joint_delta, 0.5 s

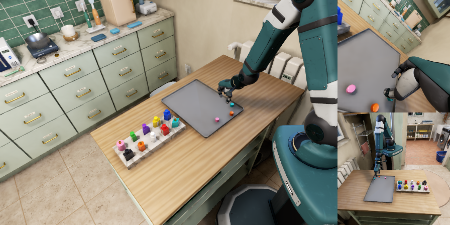R joints 66 26 135 -20 -4, 252 -427 854, -3 -2 -100, 46 -89 0, 22, tips 15 21 124, 15 73 125, 7 43 74. Torso joints 620. Base. Camera 438 335 1550, 9 -69 -72, -100 -4 -9

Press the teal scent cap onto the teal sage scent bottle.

R576586472441493499t500500500i500500500m500500500 B500500500
